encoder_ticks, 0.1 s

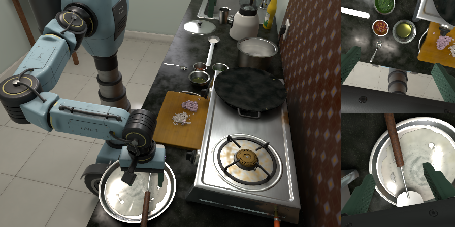R joints 56 85 -60 89 84 -86 -96, 372 -580 129, 1 -5 -100, -99 -17 0, 74. L joints 118 25 -96 86 115 -98 61, 457 104 359, 0 0 -100, 0 -100 0, 110. Torso joints 278. Camera 529 -942 774, -16 70 -70, 97 23 0
2683,3016,1367,3064,3007,1072,955,74,3387,2331,955,3021,3352,937,2743,110,278

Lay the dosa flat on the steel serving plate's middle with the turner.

2712,3021,1395,3074,3011,1015,957,110,3387,2330,955,3021,3352,937,2743,110,278
